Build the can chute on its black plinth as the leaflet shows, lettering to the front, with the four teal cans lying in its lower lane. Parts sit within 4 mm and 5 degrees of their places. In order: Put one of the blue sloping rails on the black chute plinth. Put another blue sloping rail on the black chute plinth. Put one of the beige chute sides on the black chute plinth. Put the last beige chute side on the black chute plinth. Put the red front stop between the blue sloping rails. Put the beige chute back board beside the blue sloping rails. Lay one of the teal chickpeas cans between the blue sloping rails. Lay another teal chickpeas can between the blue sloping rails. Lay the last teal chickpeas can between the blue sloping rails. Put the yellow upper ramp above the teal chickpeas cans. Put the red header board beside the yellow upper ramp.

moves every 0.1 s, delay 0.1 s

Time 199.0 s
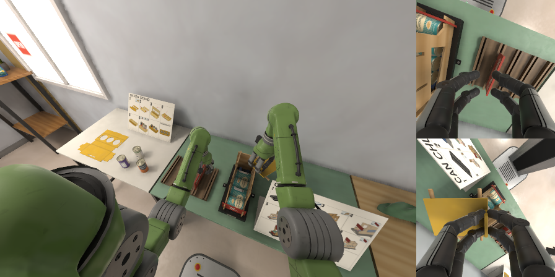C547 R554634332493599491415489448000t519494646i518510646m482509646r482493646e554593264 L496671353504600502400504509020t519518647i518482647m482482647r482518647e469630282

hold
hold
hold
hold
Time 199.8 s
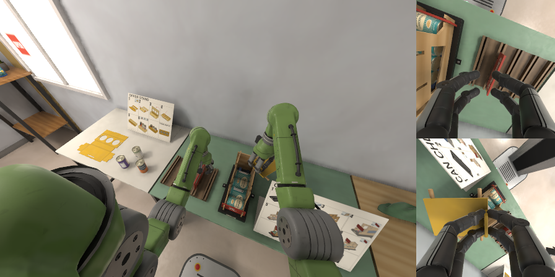C547 R554634332493599491416489447000t519494646i518510646m482509646r482493646e553593263 L496672353504600502400504509020t519518647i518482647m482482647r482518647e468630281

R489507498501488500500 L491506510500512502500
R486511499501484501500e495507501 L488509515499516502500
R486516499500481501500e494508501 L487512516499516502500e501501512
R487519499500480501500 L489515514499515502500
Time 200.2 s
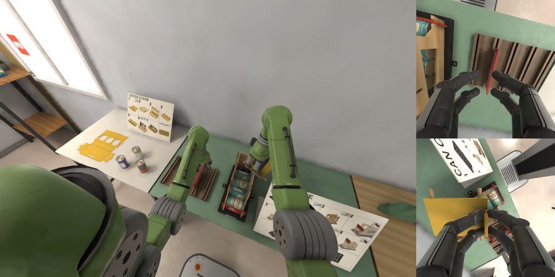C547 R550637333494599491427489432000t519494646i518510646m482509646r482493646e551595264 L492674359502600500404502527020t519518647i518482647m482482647r482518647e469630287

R488521498501480502500e495511498 L493518509500510502500e500500506
R490522496501481502500 L497521503501505501500
R491522494501482501500e496511496 L499517499
R492522494501484501500 L500512498
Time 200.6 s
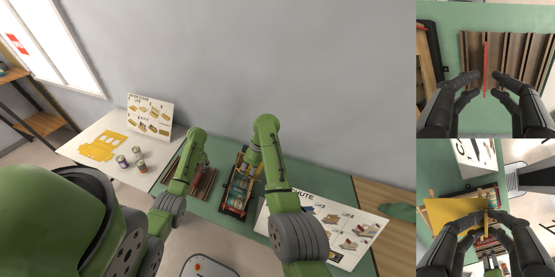C547 R545647332494599489449488415000t519494646i518510646m482509646r482493646e549601262 L489683362500600499408500539020t519518647i518482647m482482647r482518647e468631288

R495521496501489501500 L500505499
R498518498
R500514499500498500500 L501500499
R500508499
